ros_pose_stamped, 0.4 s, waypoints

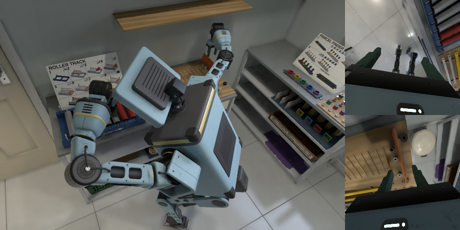R 108 -862 909, 0 0 -100, -71 -71 0, 50. L 413 129 1066, 0 0 -100, 0 -100 0, 110. Base. Camera -7 665 1880, 16 -64 -75, -95 -31 7
right_pose: {position: {x: 0.1081, y: -0.8617, z: 0.9091}, orientation: {x: 0.924, y: -0.383, z: -0.002, w: 0.001}}
right_gripper: {position: 0.0502}
left_pose: {position: {x: 0.4127, y: 0.1287, z: 1.0658}, orientation: {x: 1.000, y: 0.001, z: 0.000, w: 0.000}}
left_gripper: {position: 0.1100}
base: {forward: 0.0000, left: 0.0000, turn_left: 0.000}

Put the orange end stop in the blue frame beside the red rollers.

right_pose: {position: {x: 0.1129, y: -0.8618, z: 0.8494}, orientation: {x: 0.923, y: -0.384, z: -0.002, w: 0.002}}
right_gripper: {position: 0.0322}
left_pose: {position: {x: 0.4128, y: 0.1287, z: 1.0657}, orientation: {x: 1.000, y: 0.001, z: 0.000, w: 0.000}}
